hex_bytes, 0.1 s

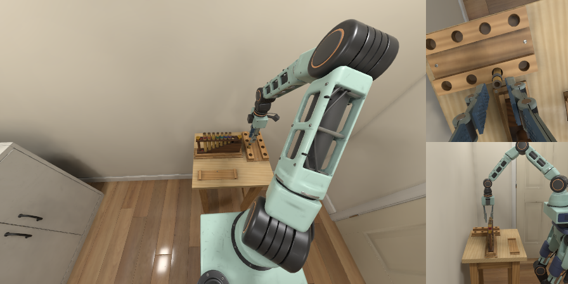R 228 630 536, 1 100 1, 4 1 -100, 29. Base. Camera 761, 0 78 62, 100 0 0

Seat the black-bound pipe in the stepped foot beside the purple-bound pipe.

7FE7FC861800800800CAD800800800
